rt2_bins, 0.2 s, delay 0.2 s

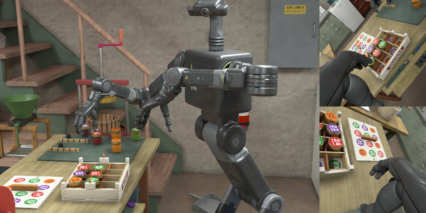R 471 -325 174, 1 0 -100, 95 32 1, 64, tips 15 7 124, 24 86 125, 6 86 125, -10 40 66, -21 39 59. L 347 148 292, 0 0 -100, -57 82 0, 96, tips 15 12 123, 21 -106 124, 4 -106 125, -13 -107 122, -28 -104 102. Base. Camera 1011 1564 740, -42 -88 -23, -90 44 -2

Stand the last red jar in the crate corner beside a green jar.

0 108 87 129 128 129 132 84 128 128 128 128 128 128 128 128 128 128 128 128 128 128 128 128 128 128 128 128 128 0 128 128 128 128 128 128 128 128 128 128 128 128 128 128 128 128 128 128
